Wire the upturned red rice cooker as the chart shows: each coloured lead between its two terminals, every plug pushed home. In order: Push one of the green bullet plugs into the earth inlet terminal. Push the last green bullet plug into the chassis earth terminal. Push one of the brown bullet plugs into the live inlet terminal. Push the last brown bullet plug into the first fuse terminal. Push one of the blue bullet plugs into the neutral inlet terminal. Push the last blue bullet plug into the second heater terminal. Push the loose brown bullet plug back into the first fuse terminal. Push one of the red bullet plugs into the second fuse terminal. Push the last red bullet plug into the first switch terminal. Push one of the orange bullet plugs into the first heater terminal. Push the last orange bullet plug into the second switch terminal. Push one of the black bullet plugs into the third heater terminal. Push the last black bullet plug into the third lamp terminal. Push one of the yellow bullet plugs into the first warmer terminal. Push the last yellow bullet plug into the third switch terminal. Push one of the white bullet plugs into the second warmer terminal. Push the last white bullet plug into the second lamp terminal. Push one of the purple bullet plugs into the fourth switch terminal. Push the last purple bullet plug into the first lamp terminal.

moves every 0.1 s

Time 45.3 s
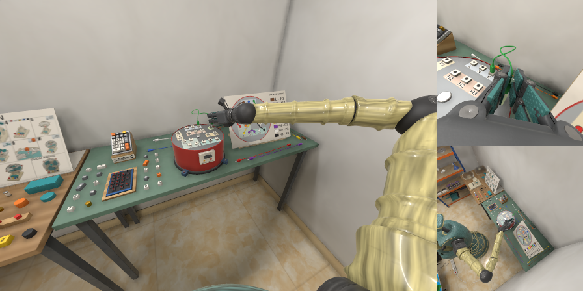C534 R487573426436536568573501568010e634537340 E482534

R500492499
R500495500
hold
hold
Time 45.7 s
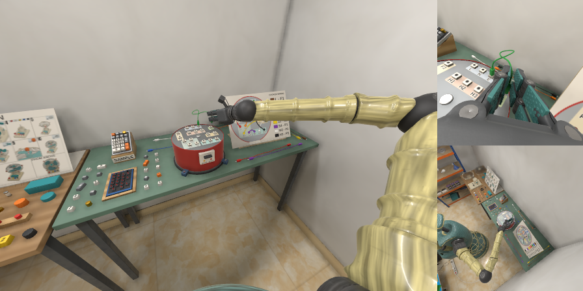C534 R487571426436536568573501568010e634535339 E482534

R497504498500500500490
R495509497500500500509
R496511498
R498509499
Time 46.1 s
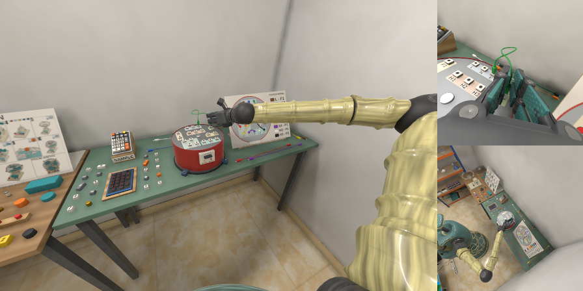C534 R486574425436536568573501568011e633537341 E482534

R500506499
R500506499500500500490
R500508499
R500508499
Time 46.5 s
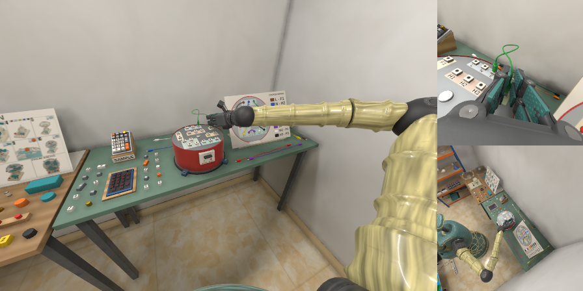C534 R486575425436535569573500568010e633539341 E482534

R500508500
R500509500498500499500
R500510500
hold
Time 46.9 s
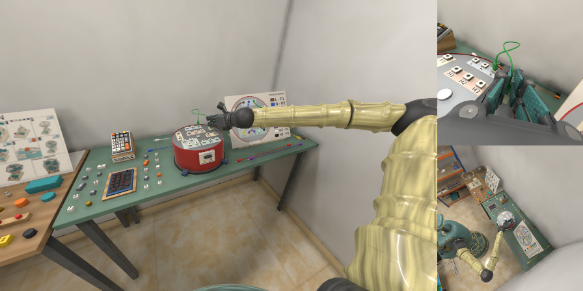C534 R486577425436535568573500568010e633539342 E482534

R500504499
R500501499
hold
R500501499
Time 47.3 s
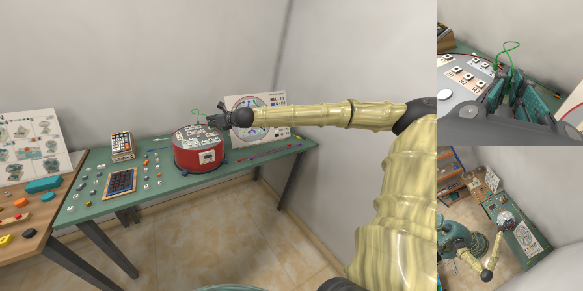C534 R486577425436536568573500568010e633539341 E482534

hold
hold
R500500500500500500500
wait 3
R500500500500500500510
R500500500500500500507
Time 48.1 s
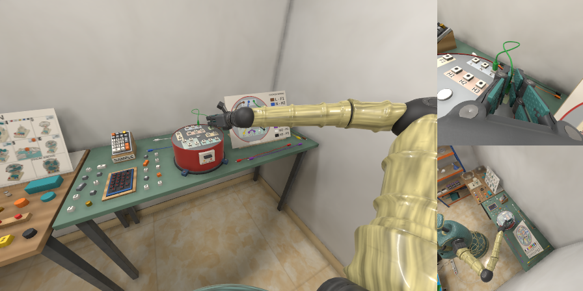C534 R486577425436536568573501568013e633539341 E482534

hold
R499499499
R502497496
R511492487499500499500
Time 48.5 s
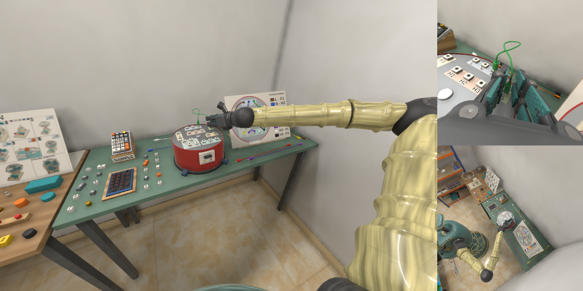C534 R486577425436536568573501568017e634539341 E482534

R520485477
R526475469500500500500e529501469
R526469470e529503468
R519465478
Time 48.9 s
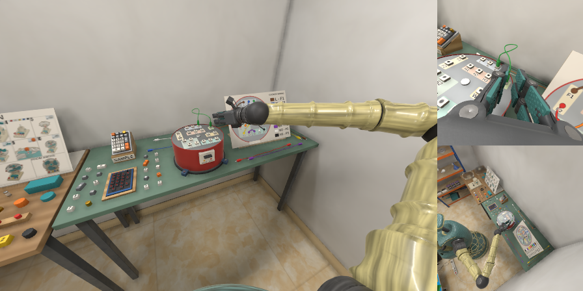C534 R497567414436536568573501568017e645538329 E482534

R510465487500500500504
R504471492
R503480496
R501491499
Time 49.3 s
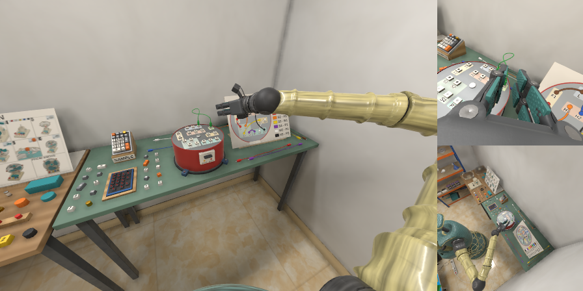C534 R501555410436536568573501568021e648535323 E482534

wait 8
R499499499
hold
hold
hold
hold
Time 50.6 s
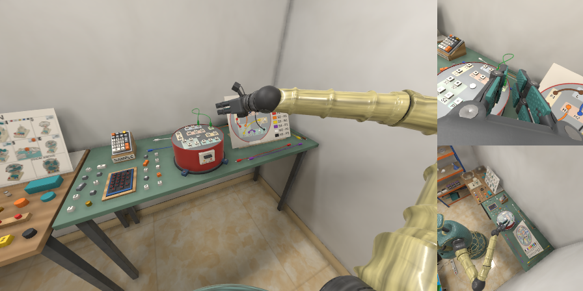C534 R500554410436536568573501568021e648535323 E482534

R499498501
R499495503501500502500
R499492505502499503500
R499489507503499505500
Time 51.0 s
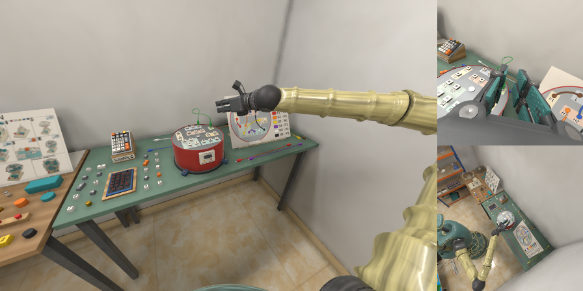C534 R500552411435533568573502569021e648535323 E482534

R498484509503499507500e500500500
R497481510504498507500e499496499
R497478510505498508500e499496499
R498477511506497509500e500500500
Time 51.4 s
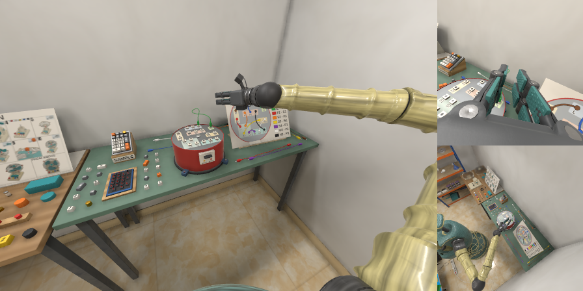C534 R499544416430521568570506571021e648534323 E482534

R498475510506495510500e501502500
R498475509506494510500e501501500
R498475507506493509500e500500500
R498477505505491507500e500501500
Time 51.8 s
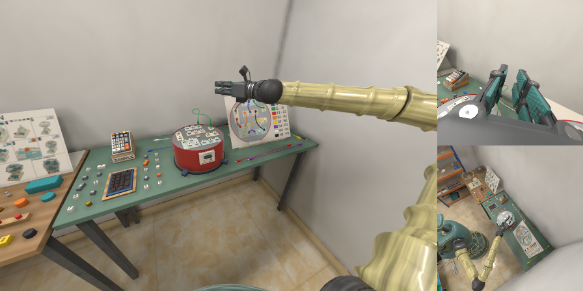C534 R498533419422505562562509578021e647533323 E482534

R500479504504490506500e500502500
R501483503503489505500e500501500
R501488500503488503500e501501500
R502494499501487500500e500501501
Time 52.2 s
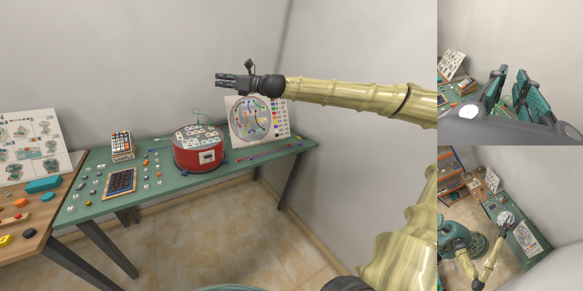C534 R499526420412498548547508588021e647533323 E482534

R505501500499487497500e500500500
R508509500497487493500e500500500
R511514500496488491500e500499500
R515520502494491488500e499498500
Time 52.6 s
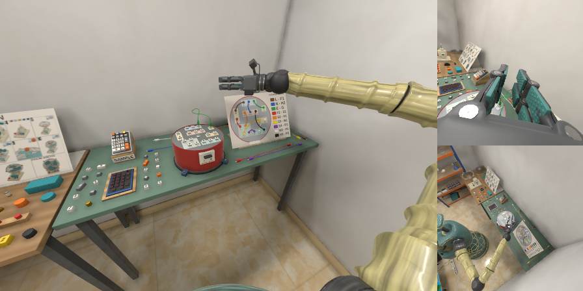C534 R503531420406510531532509594021e647533323 E482534

R519525505492493485500e499498500
R524529507490495483500e498497500
R529532509489497481500e498496500
R534533511489501480500e498496500
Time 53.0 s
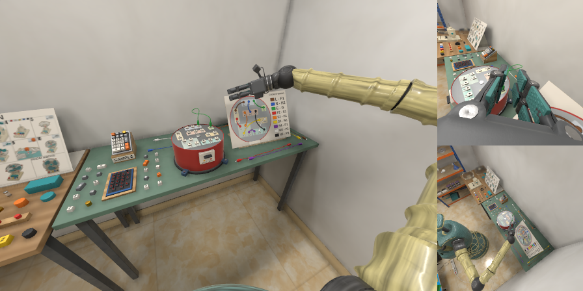C534 R514544424410538522529515594021e647533323 E482534

R539534513488504479500e499497500
R544533514487506479500e498496500
R548531515488509478500e498495500
R551528515489511478500e498495500
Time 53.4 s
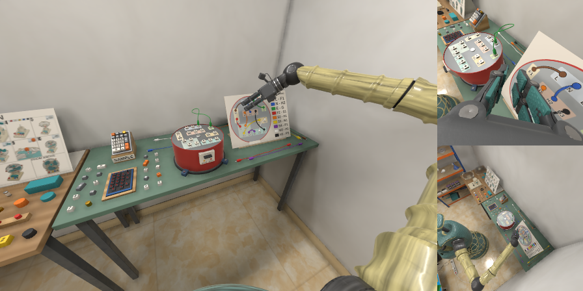C534 R534559431429567522545519587021e647532323 E482534

R552524514489513479500e498495500
R552521513490514480500e498496500
R551517511491514482500e498496500
R549513509492515483500e498496500
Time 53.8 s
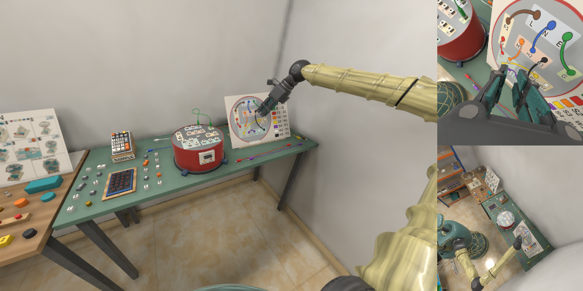C534 R557568437455586523567516573021e647532322 E482534

R546509508494515484500e498496500
R541506506495514485500e497496501
R536504505496512487500e497496501
R530502503497510490500e498497501
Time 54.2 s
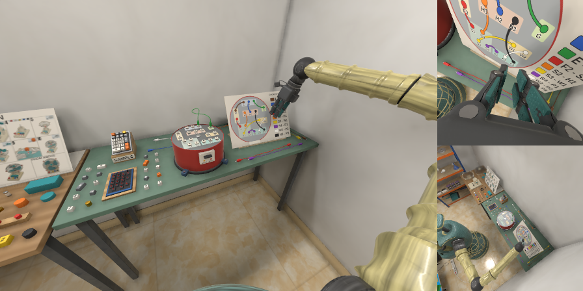C534 R575571440477595523582506557021e647531322 E482534

R524501502497509492500e498497501
R517500501498507494500e498497501
R510499501499504496500e499498500
R505498500500502497500e499498500
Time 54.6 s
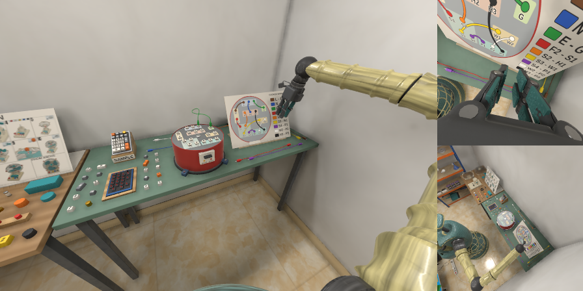C534 R583571441486596522587501549021e647530322 E482534

hold
hold
hold
hold
R501485500
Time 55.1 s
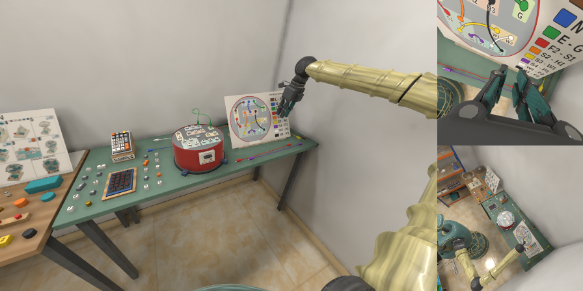C534 R583571441488597523587500549021e646530322 E482534

R505470502
R517462506499500498500
R530465512497500496500e487486506
R542479517497500495500e488491510
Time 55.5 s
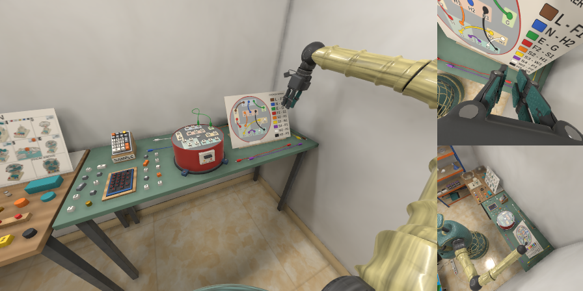C534 R590557444490597521587498549021e643524323 E482534

R550497519497500494500e492498510
R551514518497500494500e495504510
R547526517497500494500e496508510
R541537515497501494500e498512510
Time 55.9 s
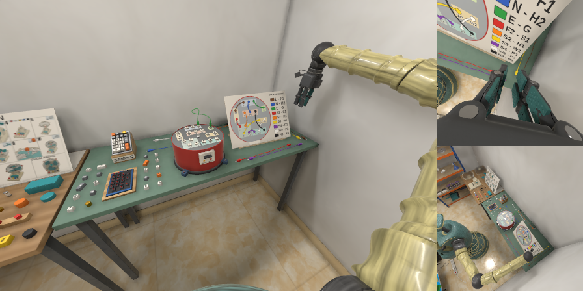C534 R611561452497599516587494549021e640526327 E482534

R535544513497501494500e499514510
R530550510497500494500e501517509
R525553508498500494500
R520555507498501494500
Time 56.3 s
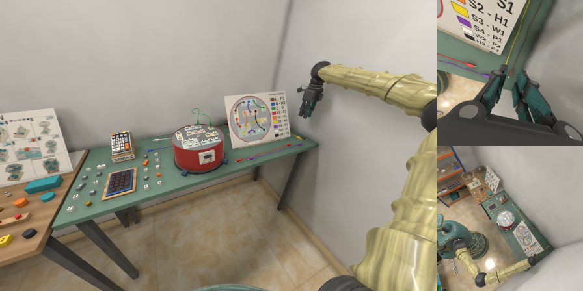C534 R624582457505599512587490549021e639532331 E482534

R517555506497501494500
R511551504498501495500e498515510
R506543502499500496500e500515508
R502531500499500497500e500512506
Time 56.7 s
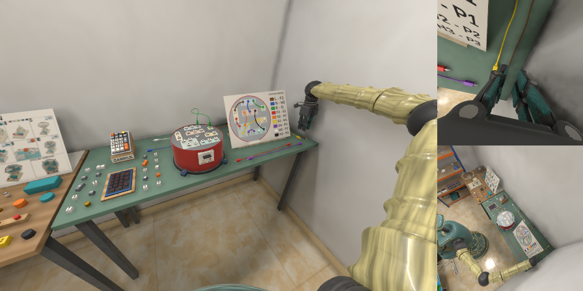C535 R629604459512599508586486549021e637538335 E482534

R499521499
R498511498
hold
hold
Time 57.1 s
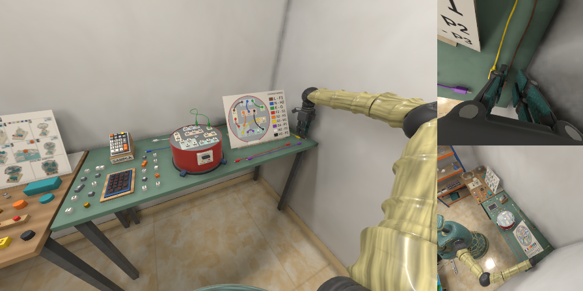C535 R628611459513599507586485548021e635539335 E482534

hold
hold
hold
R499501499
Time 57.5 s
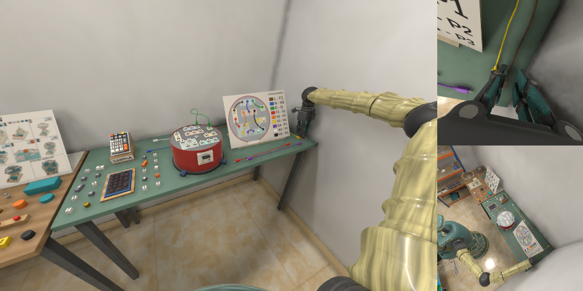C535 R628610459513599507586485548021e636539335 E482534

hold
hold
hold
R501503500500501500500
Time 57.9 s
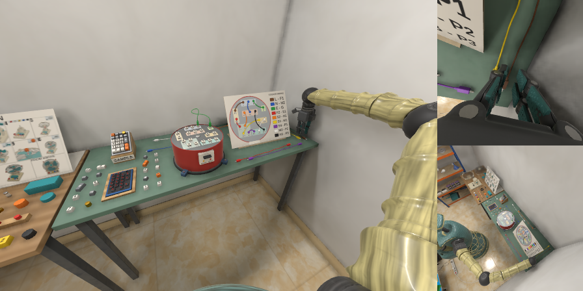C534 R629610459514599507586485548021e638540336 E482534

R501505501500502500500
R501506501500503500500
R501506501500503500500
R500506500500503500500
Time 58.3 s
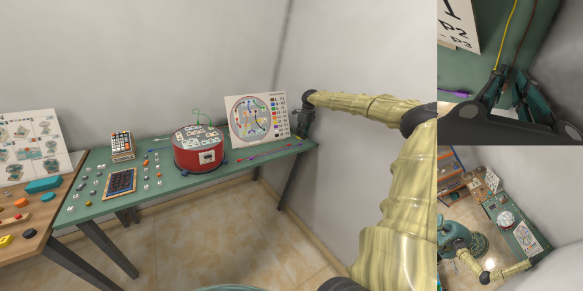C534 R630612460514599507588485545021e638540338 E482534

R499505500501503500500
R498504500501503500500
R498503500500503500500
R498503500
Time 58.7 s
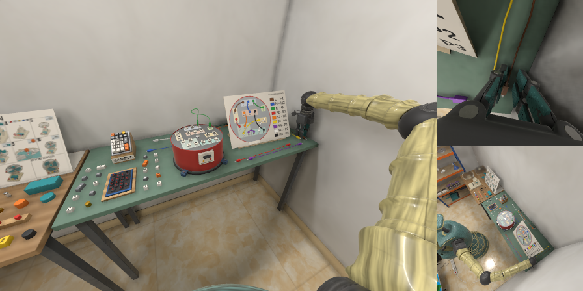C534 R629615460514599506590485541021e636541338 E482534

R498503499
R498498499
hold
hold
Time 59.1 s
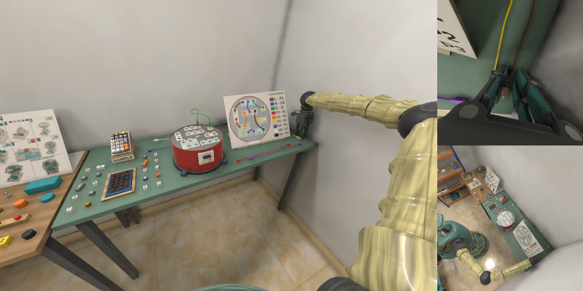C534 R629615460514599506590485541021e636540338 E482534

hold
hold
hold
R500500500500500500488
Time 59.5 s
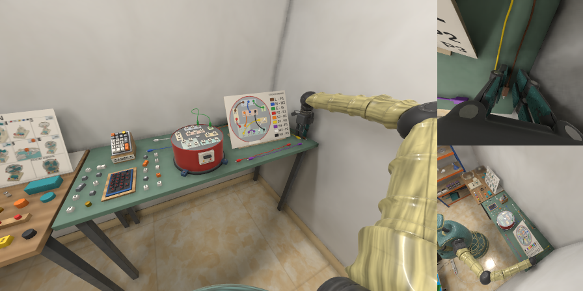C534 R629615460514599506590485541021e637541338 E482534

hold
hold
R499499499
hold
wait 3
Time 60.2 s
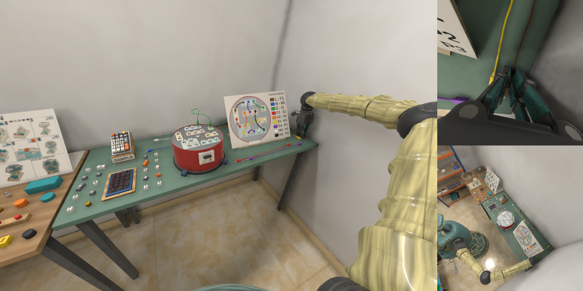C534 R629615460514599506590485541011e636541338 E482534

hold
hold
R500498500
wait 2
R499499499
hold
R499498499
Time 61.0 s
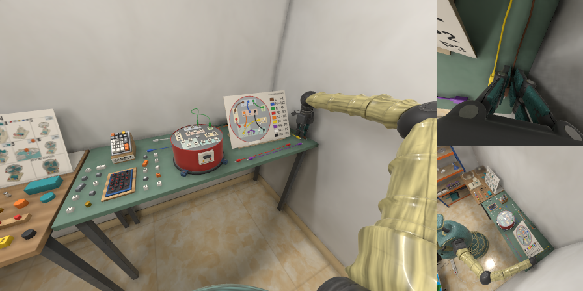C534 R629615460514599506590485541011e636541338 E482534

R499486499
R499470499
R499453499
R498442500e494485498
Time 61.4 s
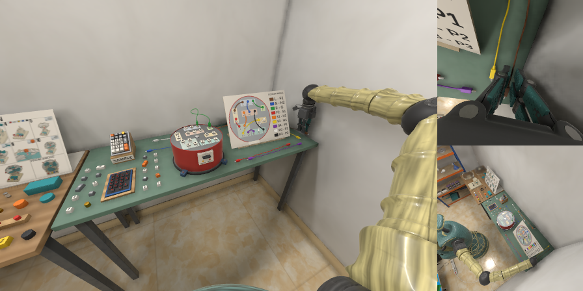C535 R629604460514599507590485541011e634536336 E482534

R497437500e492484500
R497435500e489483501
R497435499e486482503
R498436499499500500500e483483505
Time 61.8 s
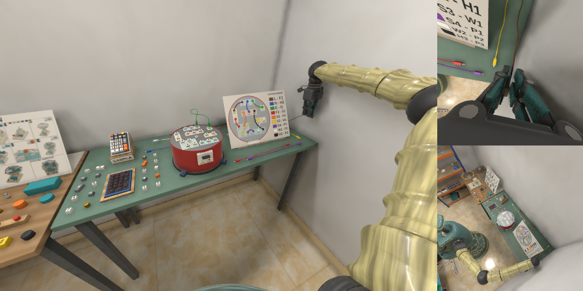C535 R628577459513599507590485541011e629527335 E482534

R498436500
R499438500
R500438500500500500500
R501438500501500500500e474485510
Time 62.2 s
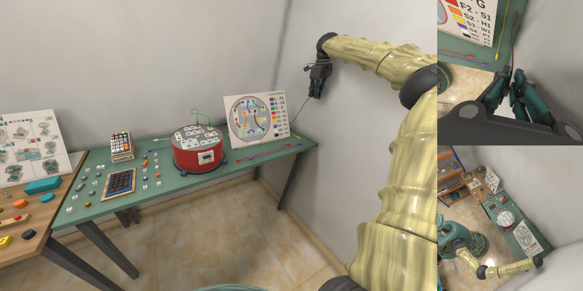C534 R629548460513599506590486541011e621517338 E482534

R501439500506500498500e484484502
R502440500511499496500e494480490
R503438498514498495500e499477482
R501436498515497494500e501477479
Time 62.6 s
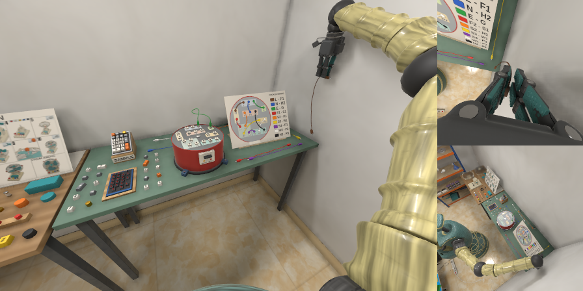C534 R630521460516597520589477540011e617508336 E482534

R497434497516496494500e502477479
R495434497516496494500e501479479
R492435496516495494500e500480480
R489437496516495494500e499481481
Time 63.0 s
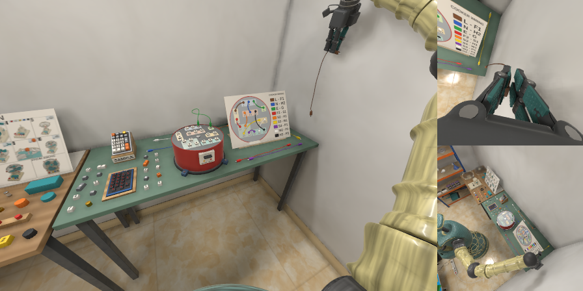C534 R628493459522588543584460538011e617499327 E482534

R483440495514495495500e496481483
R474443494512495497500e491481487
R461450493509496499500e486482491
R452458491506497502500e482483495
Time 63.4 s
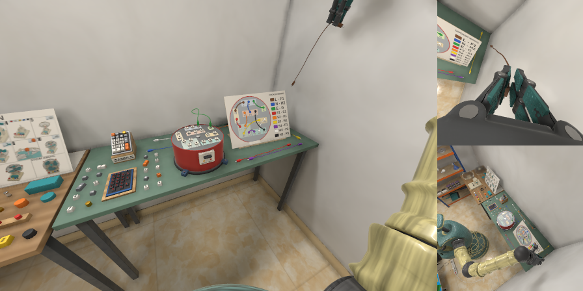C534 R618469456522578559579451535011e613491322 E482534

R445467491502498504500e476483500
R443477492499500505500e473484503
R441488493496501506500e471488506
R439494492494501507500e471490508
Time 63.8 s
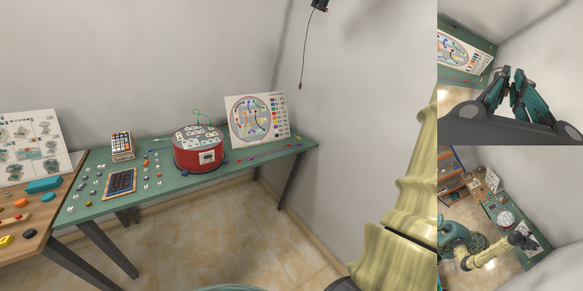C534 R594459452516579559582457536011e602484322 E482534

R438497492494501507500e470491508
R438498492494501506500e469492508
R438500491494501506500e469493509
R438500491494501506500e469494508
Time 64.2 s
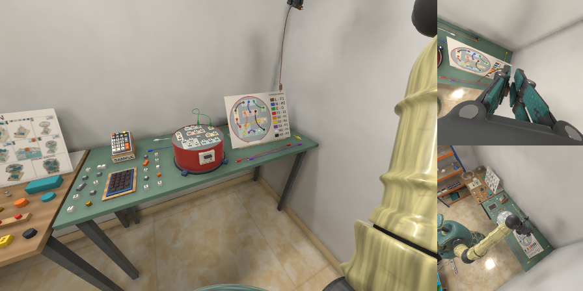C534 R567458448509585551587468538011e589480326 E482534

R439499491495500506500e471494507
R438499491496500506500e473495506
R438500491498500506500e476495504
R439500491498500506500e476497503
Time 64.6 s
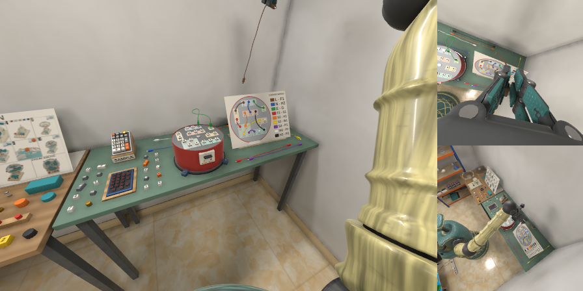C534 R541458444502589546589477539011e578478327 E482534

R440499490499499506500e477496503
R440499491499499506500e477496502
R440499491500499506500e477496501
R439499491501500506500e477497501
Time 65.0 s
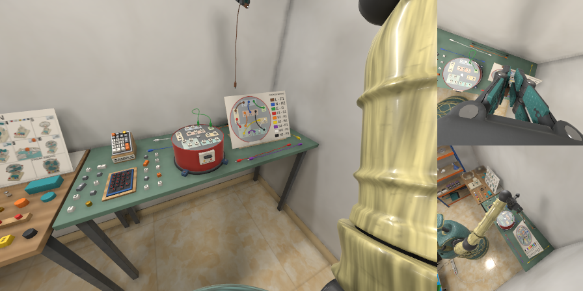C534 R515458439494589545590485541011e567476328 E482534

R439499490502500505500
R439499490502499505500
R440499490502499505500
R440499490503499505500e475498499
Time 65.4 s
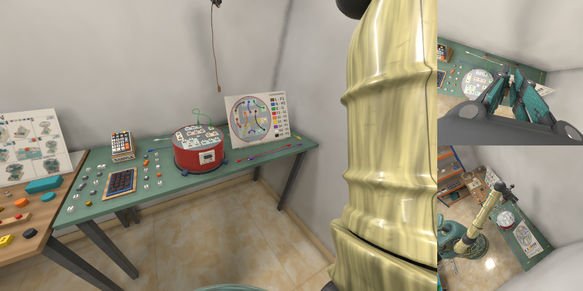C534 R489458434488588547591491540011e555474327 E482534

R439499491504499505500e476499499
R440499490505499505500e475498498
R440499490506500505500e475497496
R440498489506500505500e474497495
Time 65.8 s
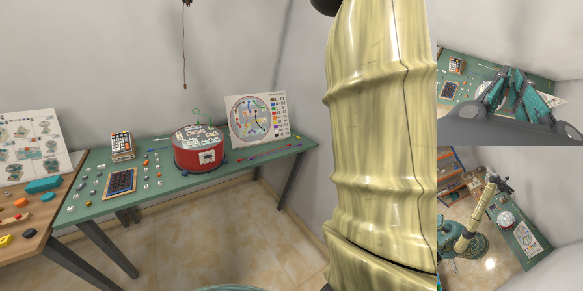C534 R463458430482583552591495540011e544474326 E482534

R439501489506499505500e473498495
R439505490505499505500e473500495
R441511491504500504500e471502497
R443518491e469505499
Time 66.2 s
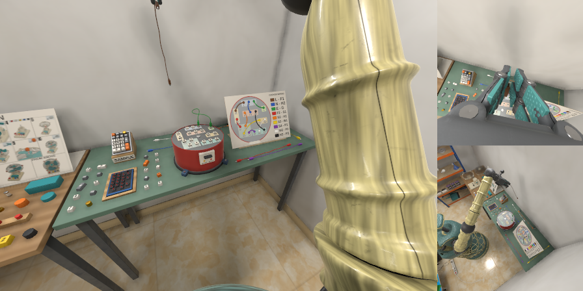C534 R437460425476578558591498540011e530474324 E482534

R448530492499500499500
R454539494497499497500
R463547495500499498500
R473554495504500501500e514497501
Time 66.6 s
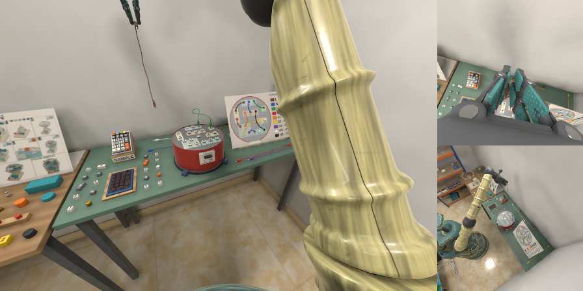C534 R416476422478580556591496541011e520477325 E482534

R486556495507500504500e529493500
R493558496507499504500e531492499
R497561497507499504500e527493498
R500561497507499504500e522494497
